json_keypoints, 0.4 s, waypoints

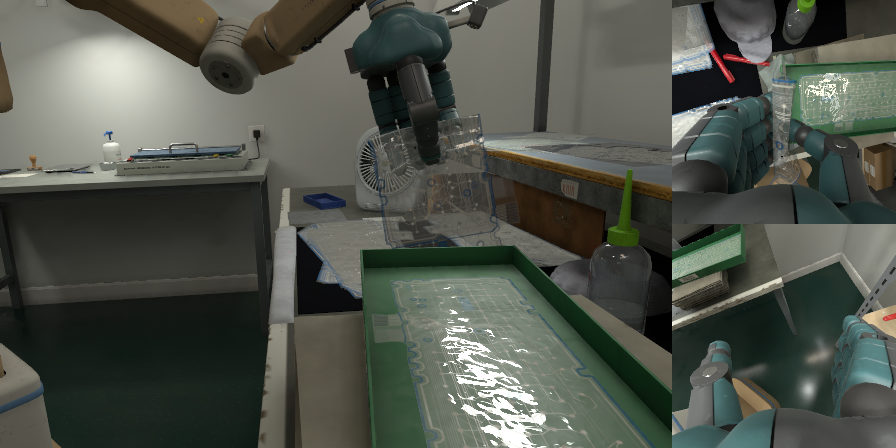R 595 -307 183, 52 51 -68, 49 -84 -25, 156, tips 0 -96 181, 43 93 184, 14 93 184, -14 93 184, -43 93 184. L 587 490 242, 27 4 -96, 58 -81 13, 0, tips 0 13 175, 43 -10 183, 14 -10 183, -14 -10 183, -43 -10 183. Camera 942 -116 314, -63 74 -24, 76 65 -3
{"right": {"points": [531.8, -368.1, 264.7, 551.9, -233.3, 204.6, 637.6, -381.1, 160.7], "thumb": [0.0, -95.8, 180.6], "index": [42.7, 92.9, 183.7], "middle": [14.2, 92.9, 183.7], "ring": [-14.2, 92.9, 183.7], "little": [-42.7, 92.9, 183.7]}, "left": {"points": [554.0, 484.3, 357.0, 592.5, 481.5, 242.9, 580.9, 497.6, 240.4], "thumb": [0.0, 12.6, 175.1], "index": [42.7, -10.0, 182.5], "middle": [14.2, -10.1, 182.6], "ring": [-14.2, -10.0, 182.6], "little": [-42.7, -9.9, 182.5]}}

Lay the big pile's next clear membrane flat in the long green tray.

{"right": {"points": [531.1, -369.1, 264.4, 551.2, -234.3, 204.6, 637.0, -382.0, 160.6]}, "left": {"points": [641.5, 386.9, 335.6, 687.3, 364.0, 226.6, 677.2, 380.2, 220.8], "thumb": [0.0, -0.5, 169.8], "index": [42.7, -1.6, 179.2], "middle": [14.2, -1.6, 179.2], "ring": [-14.2, -1.7, 179.2], "little": [-42.7, -1.6, 179.2]}}
